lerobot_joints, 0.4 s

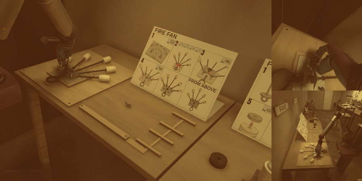R joints 44 37 47 119 24 24 -96, 441 80 51, 0 0 -100, 37 93 0, 31, tips 15 27 123, 23 73 125, 7 73 125, -10 40 66, -21 40 60. Torso joints 666. Base. Camera -189 -896 612, 67 52 -53, 65 -76 7
{"j1.pos": 44.2, "j2.pos": 36.8, "j3.pos": 46.7, "j4.pos": 119.4, "j5.pos": 24.4, "j6.pos": 24.4, "j7.pos": -96.3, "grip.pos": 32, "thumb_x.pos": 15.1, "thumb_y.pos": 27.4, "thumb_z.pos": 123.2, "index_x.pos": 23.4, "index_y.pos": 73.3, "index_z.pos": 124.9, "middle_x.pos": 6.5, "middle_y.pos": 73.2, "middle_z.pos": 125.0, "ring_x.pos": -9.9, "ring_y.pos": 40.3, "ring_z.pos": 66.0, "little_x.pos": -21.2, "little_y.pos": 39.6, "little_z.pos": 59.5, "t1.pos": 665.5, "forward.pos": 0.0, "left.pos": 0.0, "turn_left.pos": 0.0}

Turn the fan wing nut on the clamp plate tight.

{"j1.pos": 48.4, "j2.pos": 35.3, "j3.pos": 49.9, "j4.pos": 124.5, "j5.pos": 25.5, "j6.pos": 22.7, "j7.pos": -98.5, "grip.pos": 41, "thumb_x.pos": 12.2, "thumb_y.pos": 18.5, "thumb_z.pos": 124.8, "index_x.pos": 23.4, "index_y.pos": 73.7, "index_z.pos": 124.8, "middle_x.pos": 6.5, "middle_y.pos": 73.2, "middle_z.pos": 125.0, "ring_x.pos": -10.0, "ring_y.pos": 40.4, "ring_z.pos": 65.3, "little_x.pos": -21.8, "little_y.pos": 39.7, "little_z.pos": 59.1, "t1.pos": 665.5, "forward.pos": 0.0, "left.pos": -0.2, "turn_left.pos": 0.0}
